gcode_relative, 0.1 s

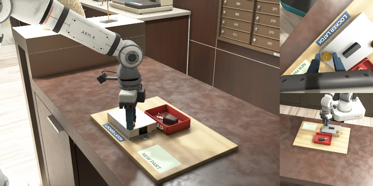R 426 -297 71, 0 0 -100, 89 45 0, 33. Camera -272 -832 560, 74 53 -40, 57 -82 -2

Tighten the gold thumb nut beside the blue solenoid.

G91 G1 X0.0 Y0.0 Z0.0 A0.0 B0.0 C1.4 S0.4
